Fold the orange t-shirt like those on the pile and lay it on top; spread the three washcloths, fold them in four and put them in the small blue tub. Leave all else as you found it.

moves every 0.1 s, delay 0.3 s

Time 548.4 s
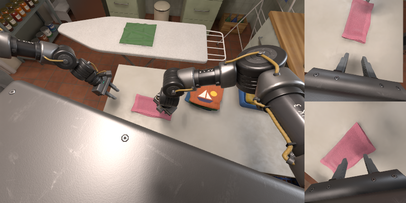C565 R509672319495598518574516435049e566574304 L445665338549587490478500402039e368564326

R485502513497482496500e476505499
R484503513497482496504e475508497
R485504514497483495500e472510495
R485503513497484496500e474515493
R490502508498489497500e482513494
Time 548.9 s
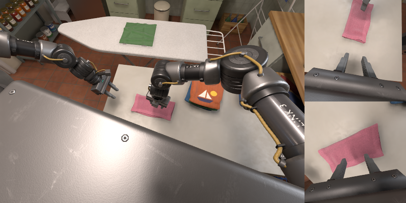C565 R502673326498599511592506460058e555574305 L445665338549586489478500402039e368563325

hold
hold
hold
hold
R500501500 L500501500
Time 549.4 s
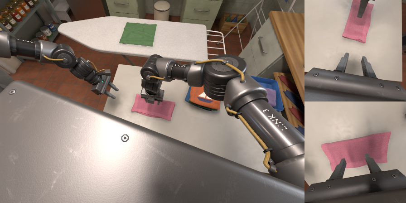C565 R497674330502600506598500479058e545579302 L445665338549586489478500402039e368563325

R500505500e500504500 L500505500e501504501
R500512500e501512500 L500512500e501511501
R500520500e501520500 L500520500e501520501
R500524500e501524500 L500524500e500524500
R500523500e501524500 L500523500e500524500
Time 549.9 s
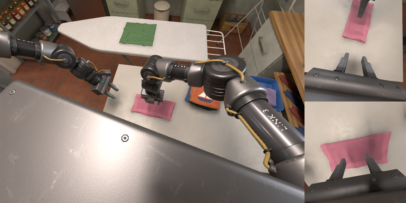C565 R497675330502600507598500478058e545579302 L445665338549586489478500402039e368563326

R500518500e501519500 L500518500e500520500
R500510500e501511500 L500510500e500512500
R500503500e500503500
hold
hold
